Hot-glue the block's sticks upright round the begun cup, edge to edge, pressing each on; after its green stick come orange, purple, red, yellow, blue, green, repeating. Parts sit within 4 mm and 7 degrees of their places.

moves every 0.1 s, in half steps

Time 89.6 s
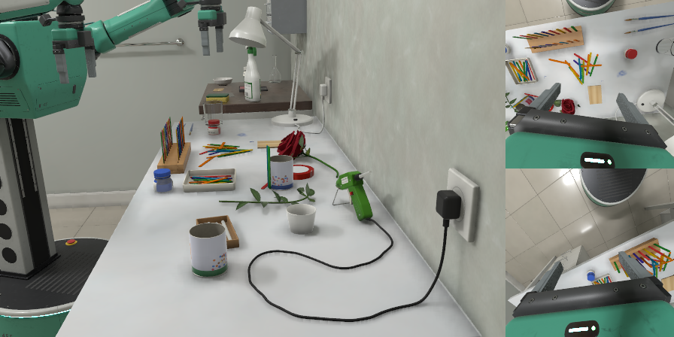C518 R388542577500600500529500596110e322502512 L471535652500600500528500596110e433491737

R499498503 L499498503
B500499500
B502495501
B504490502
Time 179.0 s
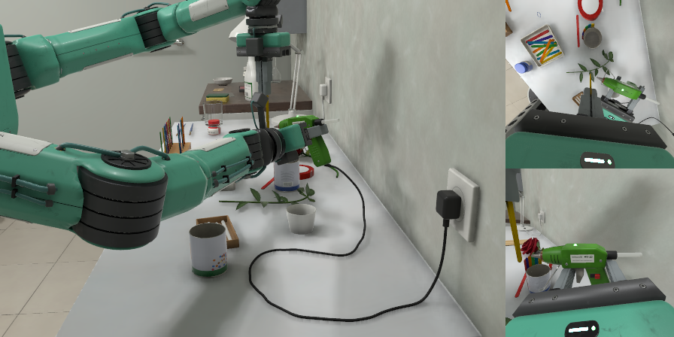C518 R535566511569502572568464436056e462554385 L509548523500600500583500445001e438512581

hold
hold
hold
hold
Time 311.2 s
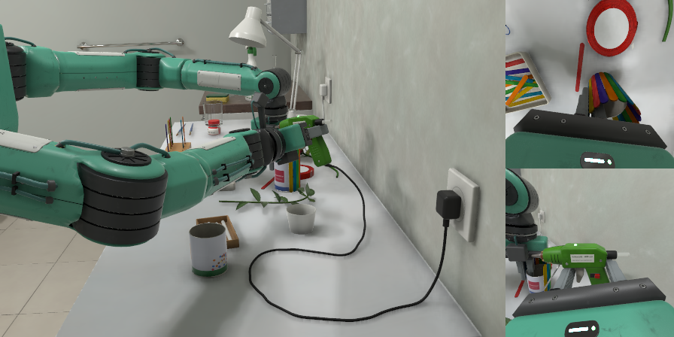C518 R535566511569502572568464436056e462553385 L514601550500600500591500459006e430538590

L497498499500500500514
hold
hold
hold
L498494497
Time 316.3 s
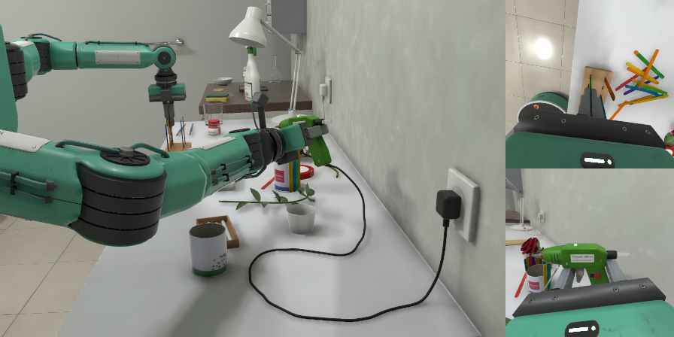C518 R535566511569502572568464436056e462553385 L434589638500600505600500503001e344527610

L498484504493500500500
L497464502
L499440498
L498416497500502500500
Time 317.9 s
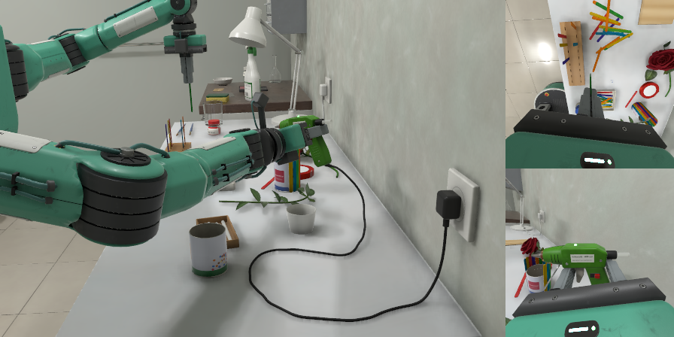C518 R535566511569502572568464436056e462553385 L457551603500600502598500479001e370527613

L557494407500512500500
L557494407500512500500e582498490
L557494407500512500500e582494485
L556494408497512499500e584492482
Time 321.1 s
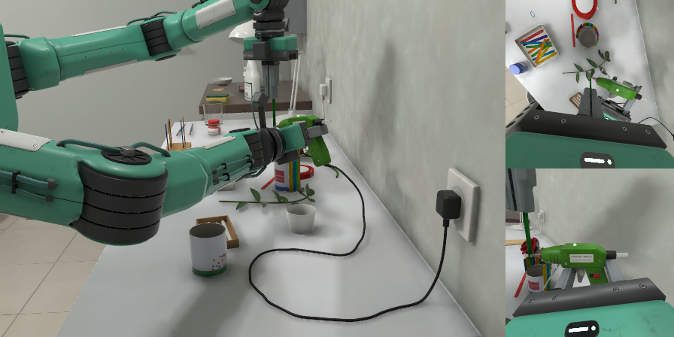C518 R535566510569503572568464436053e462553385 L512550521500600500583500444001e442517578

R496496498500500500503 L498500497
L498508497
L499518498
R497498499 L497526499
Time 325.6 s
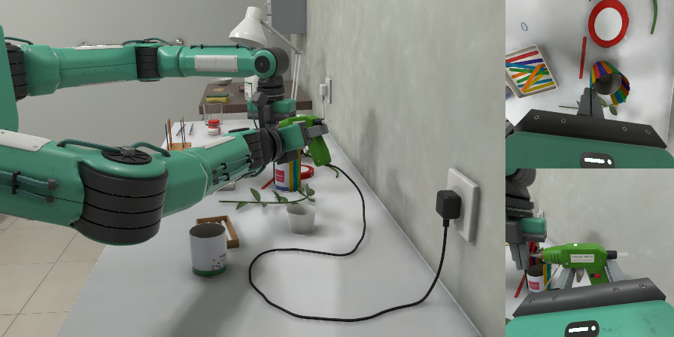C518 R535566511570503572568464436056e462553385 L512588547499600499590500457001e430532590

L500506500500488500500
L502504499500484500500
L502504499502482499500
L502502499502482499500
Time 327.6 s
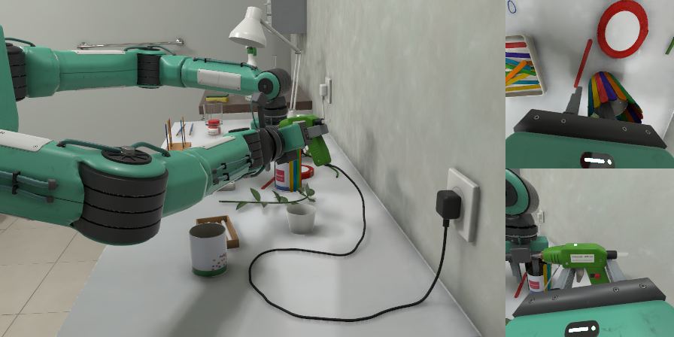C518 R535566511570503572568464436056e462553385 L514601549500600500597500476030e430537590

L499498498502500499477
hold
hold
hold
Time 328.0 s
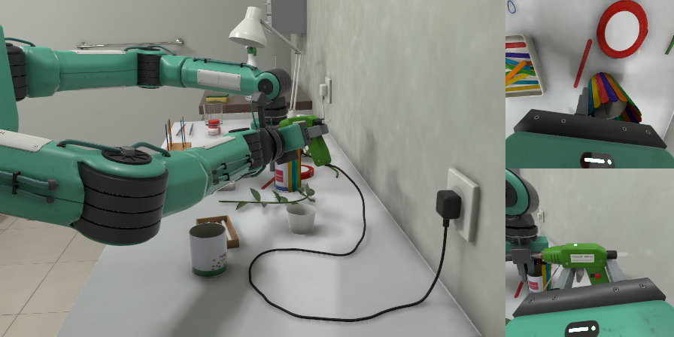C518 R535566511570503572568464436056e462553385 L514601549500600500597500476006e430537590

hold
L498496501500506500500
L499496503500514500500
L499496503500516500500
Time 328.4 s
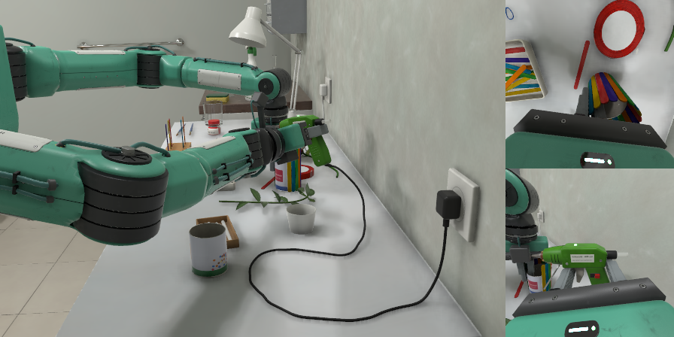C518 R535566511570503572568464436056e462553385 L515601550500600500595500470006e430537590

L498496501500516500500
L498496501500516500500
L498498501500516500500
L498498501500510500500
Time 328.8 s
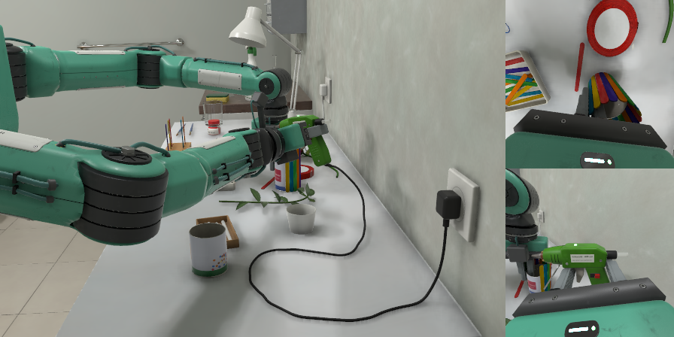C518 R535566511570503572568464436056e462553385 L515601550500600500591500459006e430537590

hold
hold
hold
L497496499502500499514
hold
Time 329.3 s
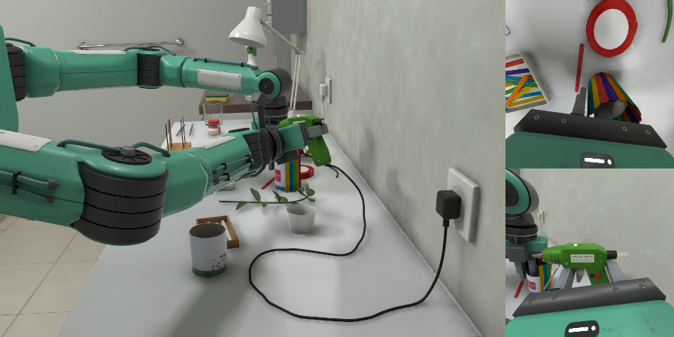C518 R535566511570503572568464436056e462553385 L515601550500600500591500459020e430537590

hold
L498498497
L498490497
L498478497
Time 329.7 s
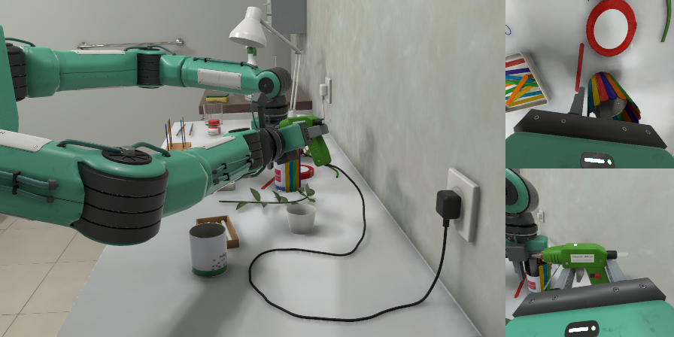C518 R535566511570503572568464436056e462553385 L515601550500600500591500459020e430537590

L497454499
L497426499
L497406499500498500500e504462500
L496396500500494500500
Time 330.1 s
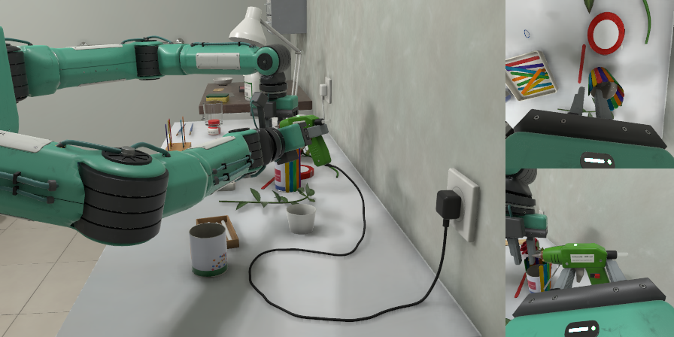C518 R535566511570503572568464436056e462553385 L515584551500600500592500460020e430531590

L482408517500490500500
L458444547500488500500
L438474573502488499497
L430490582502490499500
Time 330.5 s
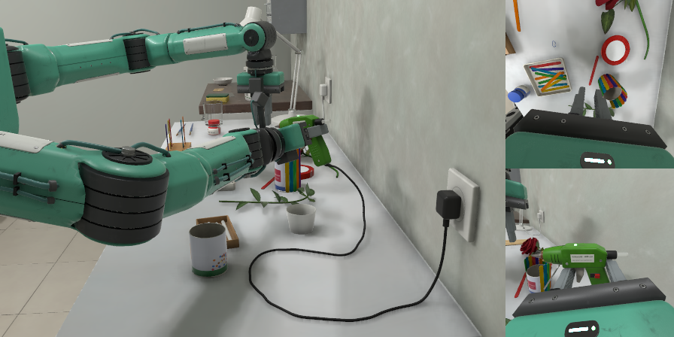C518 R535566511570503572568464436056e462553385 L507573560501600501594499467019e421527597

L429496580501490502500
L430498579501490502500e422496538
L430498579503490501500
L430498582502490499500
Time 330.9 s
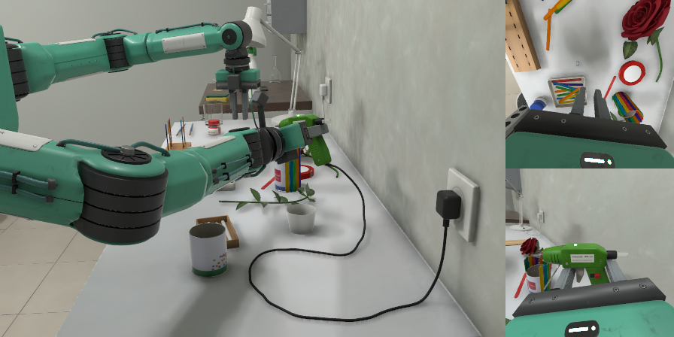C518 R535566510570502572568464436056e462553385 L490573580501600502597500475017e403527606

L430500582500490500500
L431498581501488502500
L431496581503488501500
L430496582502490499500
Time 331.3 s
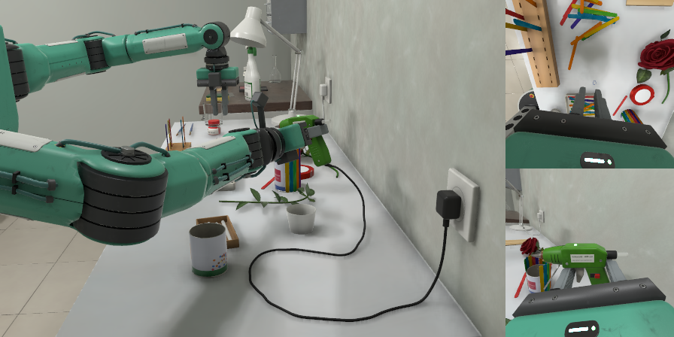C518 R535566511570503572568464436056e462553385 L476573599501600503599500484017e386528611

L429498580502490499500
L430498579503490501500
L431498581503490501500
L431498581500490500500
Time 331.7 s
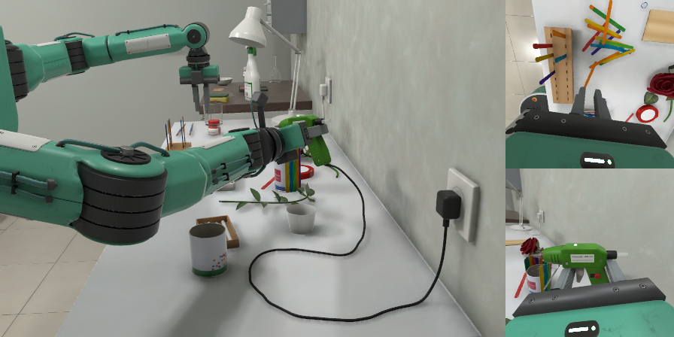C518 R535566511570503572568464436056e462553385 L461573618501600504600500491017e370528613

L430498582500490500500
L430496579503490501500
L436504574503488501500
L445520561502488499500
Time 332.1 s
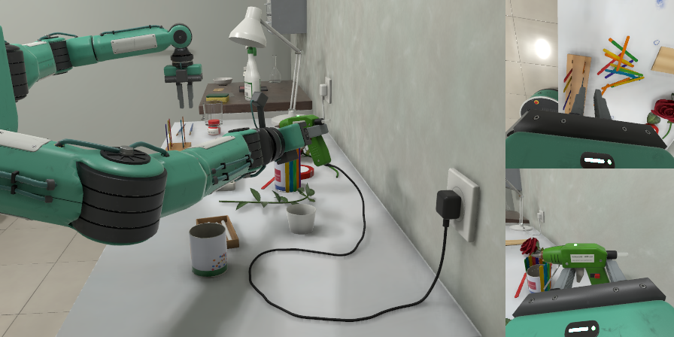C518 R535566511570502572568464436056e462553385 L447575635500600504600500499017e357528613

L463530540502492499500
L482530517503496501500
L497522502501498502500
L501508497
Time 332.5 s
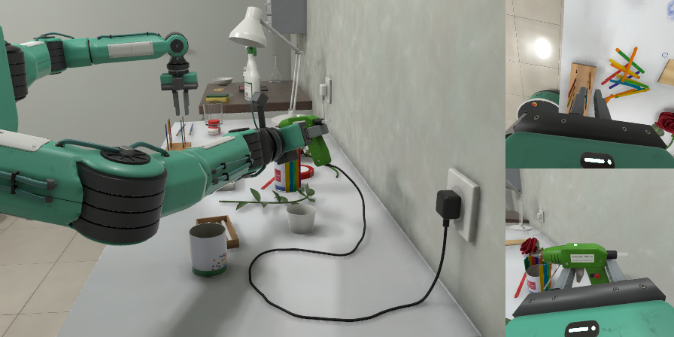C518 R535566511570503572568464436056e462553385 L444581639500600505600500503017e354528612

hold
hold
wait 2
L498512497e501506502
L498528497502500499500e504506502
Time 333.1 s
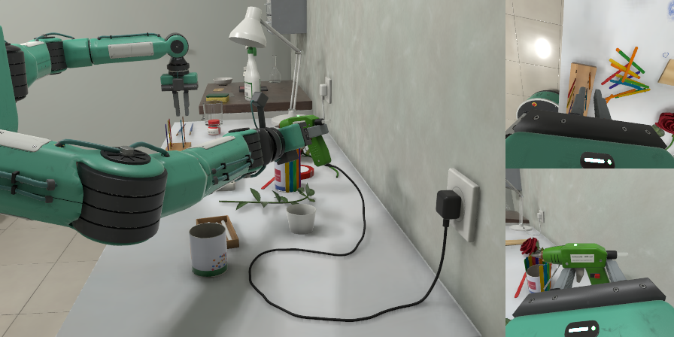C518 R535566511570503572568464436056e462553385 L444582639500600505600500503017e354528612

L496534498e504502502
L496530498e503500501
L496518498
hold
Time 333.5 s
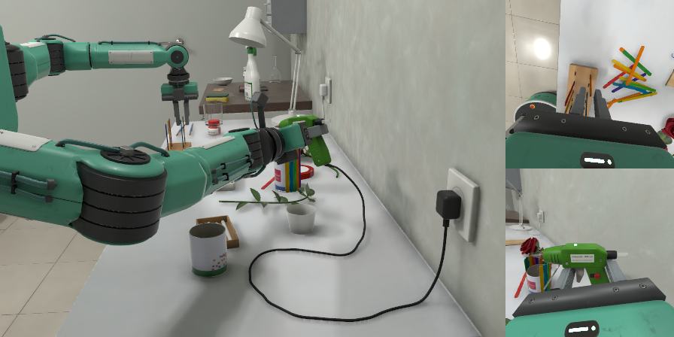C518 R535566511570503572568464436056e462553385 L444589639500600506600500503017e353528612

hold
L499496498500500500483
hold
hold
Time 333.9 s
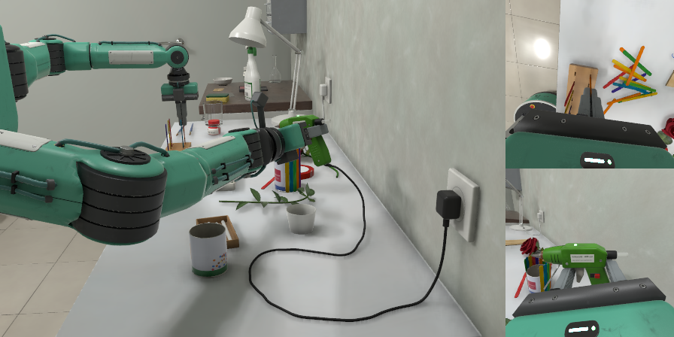C518 R535566511570503572568464436056e462553385 L444589639500600505600500503001e353528612

hold
hold
L498492501497500499500
L499482503493500500500
L498462501
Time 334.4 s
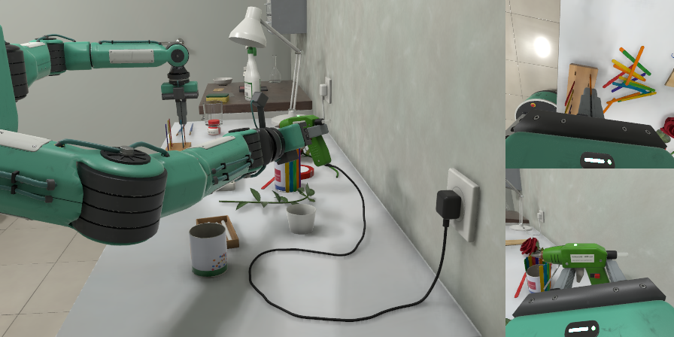C518 R535566511570503572568464436056e462553385 L444587639500600503600500503001e354528612

L497438499
L496412498500502500500
L498394497500504500500
L499388494500508500500
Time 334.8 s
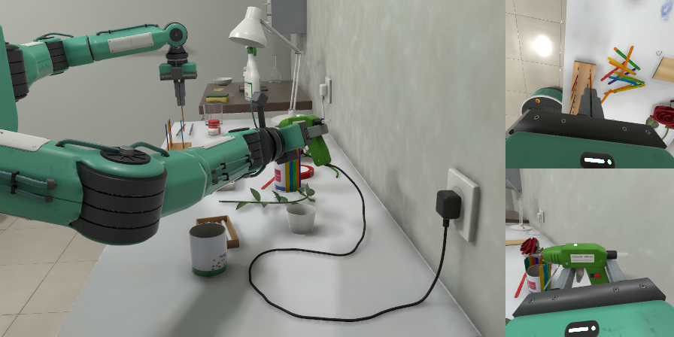C518 R535566511570502572568464436056e462553385 L444570639500600502600500501001e355528612

L502392487500512500500
L520418459500514500500
L539448427500514500500
L548474408500514500500
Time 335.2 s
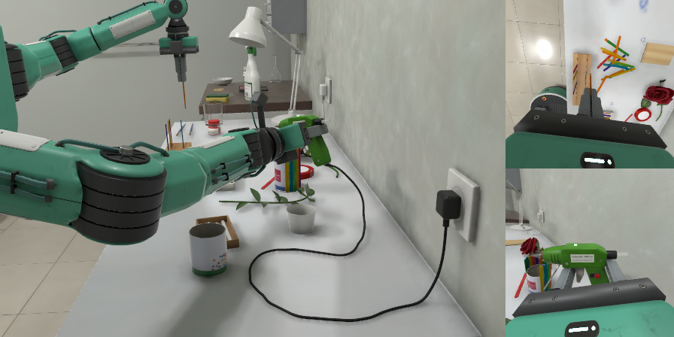C518 R535566511570502572568464436056e462553385 L448552631501600502600499491001e361528613

L553490400500514500500
L553494400500512500500
L553494400498512501500
L553494400498514501500
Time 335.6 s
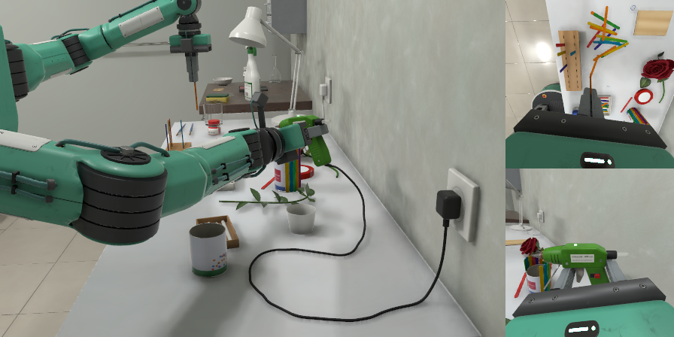C518 R535566511570503572568464436056e462553385 L460551609500600502598500482001e372527613

L553494400499514498500e568494493
L553494400499512498500e567490492
Re500502504 L552494401500512500500e574488488
L552494401498514501500
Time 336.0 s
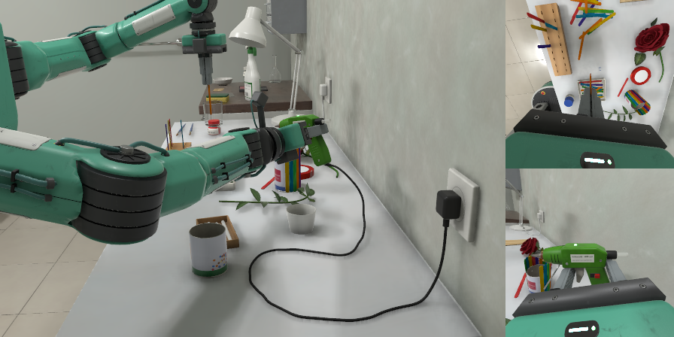C518 R535566511570502572567464436056e462553385 L472550588500600502596500472001e387525611

L553492400499514498500
L553494400499512498500
L552494401500512500500
L552492401498514501500
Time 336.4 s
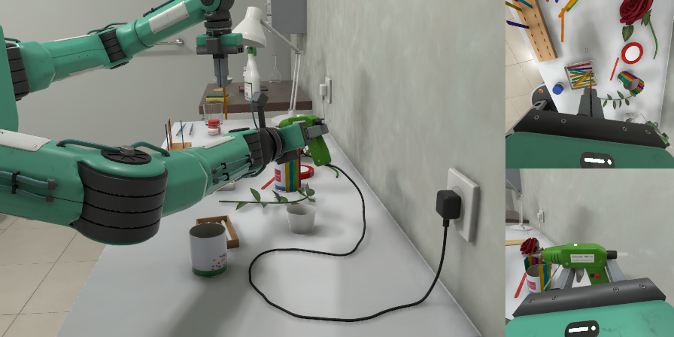C518 R535566511570503572568464436056e462553385 L484549566501600501593500462001e405524605

L552494401498514501500
L553494400499512498500e586486453
L553494400499512498500
L552492401499512498500
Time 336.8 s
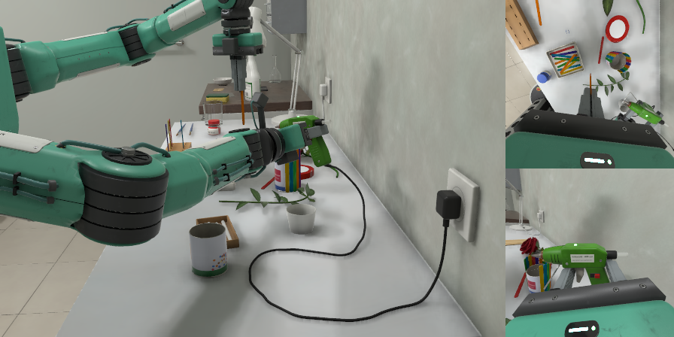C518 R535566511570503572568464436056e462553385 L494549547500600501589500455001e423521595

L550494402500512500500
L547496417500512500500e565476444
L543496434499510498500e549470453
L536494454499508498500e536482463
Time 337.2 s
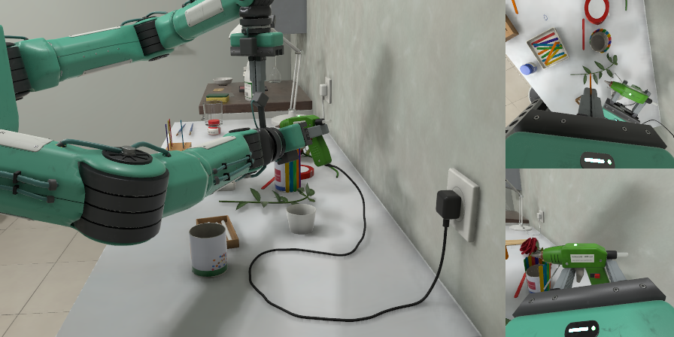C518 R535566510570502572568464436056e462553385 L506548526500600500584500446001e436517584

L525498472
L514498488
hold
hold
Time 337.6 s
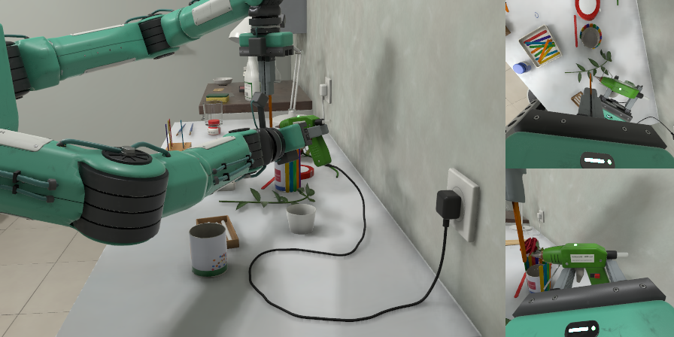C518 R535566511570503572568464436056e462553385 L510548523500600500583500445001e440516580

hold
hold
hold
L506500494
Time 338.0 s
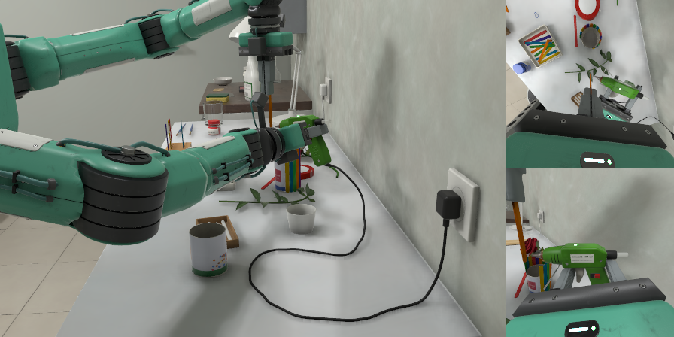C518 R535566511570503572568464436056e462553385 L510548523500600500583500445001e440516580

L511504491500502500500
L508506491
L504508495500500500500
hold
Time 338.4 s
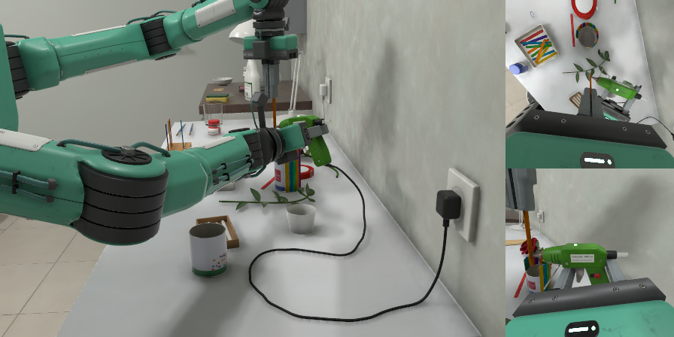C518 R535566510570503572568464436056e462553385 L512550521500600500583500444001e441517578

hold
R496496498500500500491 L496496498
hold
hold
R497498499
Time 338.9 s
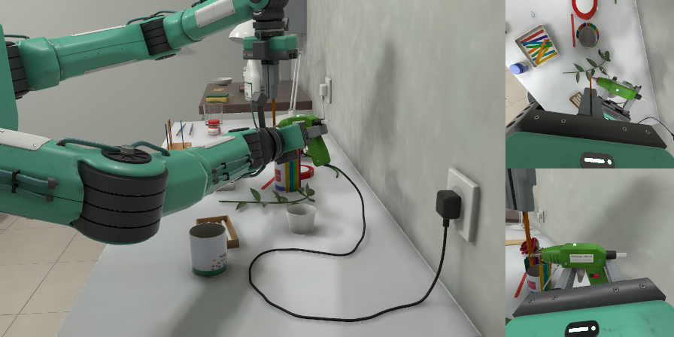C518 R535566510570503572568464436053e462552385 L512550522500600500583500444001e441517578

R497498499499498498503 L498500497
L498508497
R499496498502500499500 L499518498
L499526498
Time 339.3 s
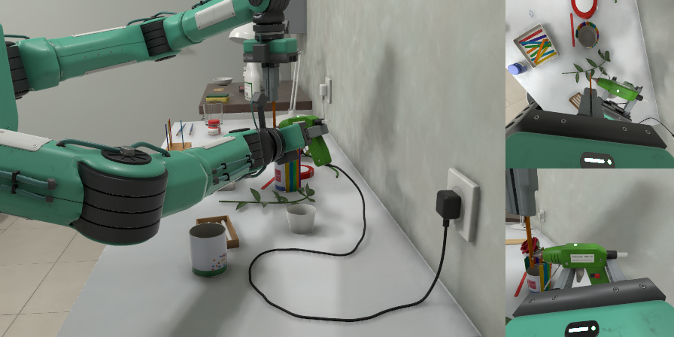C518 R535566511569502572568463436056e462553385 L512552521500600500583500444001e441518579

L497528499
L497524499
L496518498
L498510497
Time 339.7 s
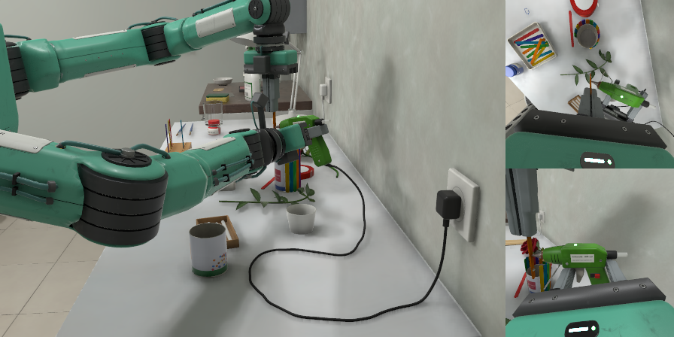C518 R535566511569502572568464436056e462553385 L512557522500600500583500444001e441521579

hold
hold
R496496498500500500490
hold
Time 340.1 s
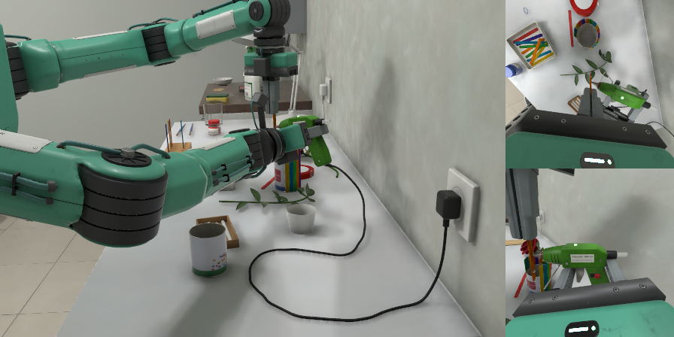C518 R535566511569502572568464436056e462553385 L512558521500600500583500444001e441521579

hold
hold
R497498499500500500503
L498500497
L496504500
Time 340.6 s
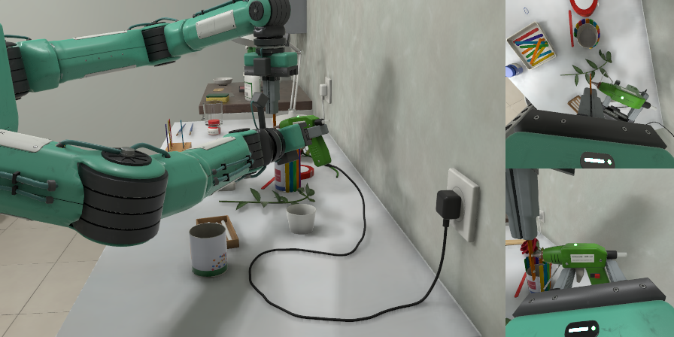C518 R535566511569502572568464436056e462553385 L512559521500600500583500444001e441521579

L485506513500498500500
L475502533500494500500
L477496564500486500500e464498534
L481498587500476500500e453502543
